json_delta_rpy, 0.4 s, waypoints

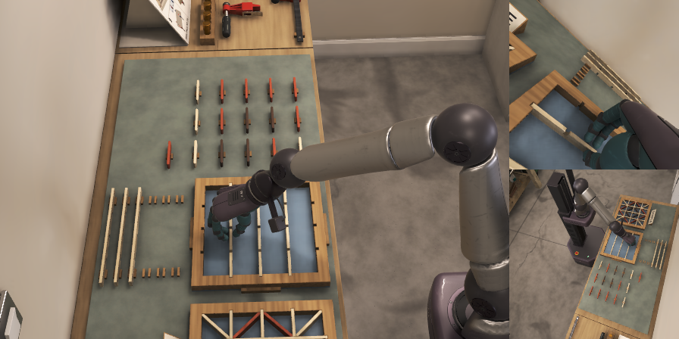R 553 -204 41, 4 -7 -100, 100 1 4, 8, tips 14 35 124, 23 58 125, 5 58 126, -11 42 56, -22 42 51. Base. Camera 508 640 1254, -1 -64 -77, -100 3 -2

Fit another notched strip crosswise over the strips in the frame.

{"arm": {"position": {"x": 9.0, "y": 0.0, "z": 25.0}, "grip": 0.13, "thumb": {"thumb_x": 0.1, "thumb_y": -2.1, "thumb_z": 0.1}, "index": {"index_x": 0.1, "index_y": 2.3, "index_z": 0.0}, "middle": {"middle_x": 1.0, "middle_y": 3.1, "middle_z": -0.9}, "ring": {"ring_x": 0.0, "ring_y": -2.0, "ring_z": 6.0}, "little": {"little_x": -0.1, "little_y": -1.2, "little_z": 4.2}}}
